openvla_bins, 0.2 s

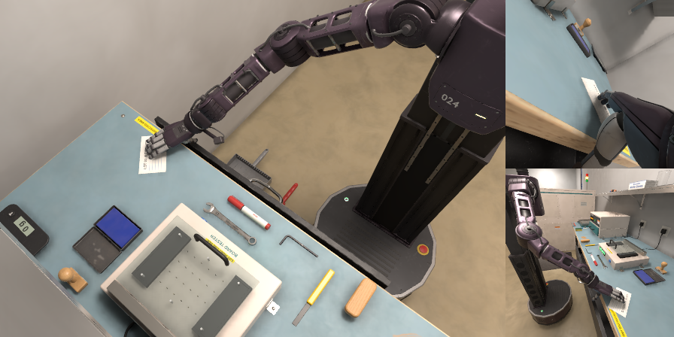R -235 -56 1172, -30 35 89, -84 34 -42, 81, tips 12 -31 89, 17 111 89, 3 111 91, -11 111 88, -26 104 71. Camera 1867, -2 -49 -87

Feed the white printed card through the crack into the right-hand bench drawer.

129 129 130 128 128 128 255 128 128 128 128 128 128 128 128 128 128 128 128 128 128 128
